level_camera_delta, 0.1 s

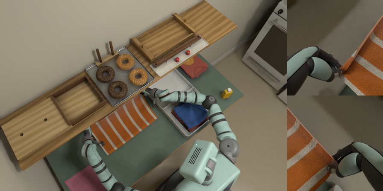R -29 1323 685, -41 88 23, -73 -47 49, 0, tips 15 35 103, 19 46 105, 3 44 104. L -353 1321 437, -14 87 48, 30 50 -81, 0, tips 15 -36 103, 19 -48 105, 4 -46 104. Base. Camera 1473, -1 89 45, 100 1 0

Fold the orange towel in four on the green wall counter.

R493502510502503501500t500514494i498489496m500497498 L491502511502498501500t501487495i499512495m500503499 B500500500
